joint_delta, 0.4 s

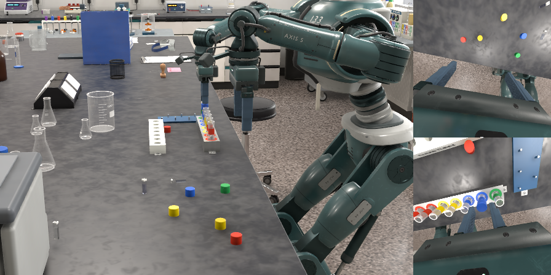R joints 92 68 -101 116 -94 81 -132, 395 -305 114, -1 0 -100, 0 -100 0, 33. L joints 108 83 -93 101 95 -104 18, 387 458 253, 0 -1 -100, -1 -100 1, 110. Torso joints 302. Base. Camera 600 1770 613, -10 -95 -29, -99 10 0

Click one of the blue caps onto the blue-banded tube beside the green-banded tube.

R499499500501499499502476 B500500500
